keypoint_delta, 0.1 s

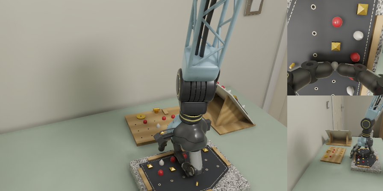R 118 595 590, -2 100 4, -36 -4 93, 6, tips 0 -16 157, 30 94 176, 0 13 160, -30 95 176. Camera 640, 0 52 86, 100 0 0

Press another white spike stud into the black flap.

R500503500498499504502499496t500499501i500500500r500500500
